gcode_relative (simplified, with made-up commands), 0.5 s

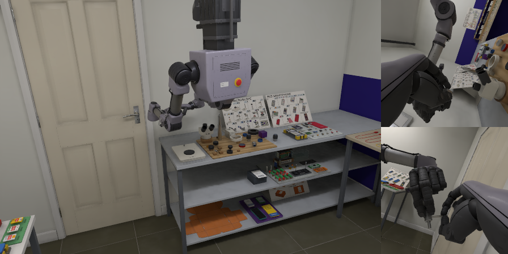R 567 13 1028, -11 68 -73, 25 73 64, 0, tips 15 39 108, 21 51 110, 5 45 63, -12 43 55, -28 40 51. L 526 5 1034, 36 -75 -56, 44 66 -61, 5, tips 15 -36 124, 21 -56 125, 5 -56 125, -12 -42 56, -28 -39 52. Base. Camera -1260 870 1639, 83 -44 -33, -48 -87 -5

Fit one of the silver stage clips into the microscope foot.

T1 G91 G1 X0.0 Y0.0 Z0.0 A0.0 B0.0 C0.0 S5.8
T1 M100 (thumb) -0.3 -7.2 0.4
T1 M100 (index) 1.2 9.9 0.4
T1 M100 (middle) 0.0 -0.8 5.5
T1 M100 (ring) -0.2 -1.9 7.4
T1 M100 (little) -0.2 -1.3 5.5
T2 G91 G1 X0.0 Y0.0 Z0.0 A0.0 B0.0 C0.0 S0.0
T2 M100 (thumb) 0.0 -1.1 -1.0
T2 M100 (little) -0.3 -1.0 -0.8
